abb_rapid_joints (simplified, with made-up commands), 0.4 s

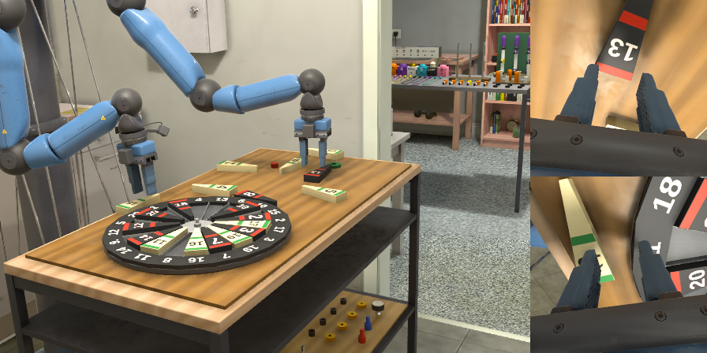R joints -30 -9 129 -1 -114 127, 338 -72 72, 9 3 -100, 99 -13 9, 42. L joints 12 34 70 0 -104 -92, 620 324 69, 1 -1 -100, 99 17 0, 42. Torso joints 750. Base. Camera 1438 -1265 569, -50 81 -29, 86 51 -5
T_ROB_R: MoveAbsJ [-29.8,-9.1,128.6,-1.1,-113.9,126.5], v10, fine, tool0;
T_ROB_R: g_MoveTo 42.3;
T_ROB_L: MoveAbsJ [11.5,33.7,70.1,0.4,-103.6,-91.6], v10, fine, tool0;
T_ROB_L: g_MoveTo 42.2;
Set_torso [749.9];
Set_base [0.0,0.0,0.0];

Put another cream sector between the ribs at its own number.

T_ROB_R: MoveAbsJ [-36.0,-11.0,127.2,-0.3,-113.9,133.2], v150, fine, tool0;
T_ROB_L: MoveAbsJ [16.6,35.4,64.5,0.0,-99.8,-106.0], v150, fine, tool0;
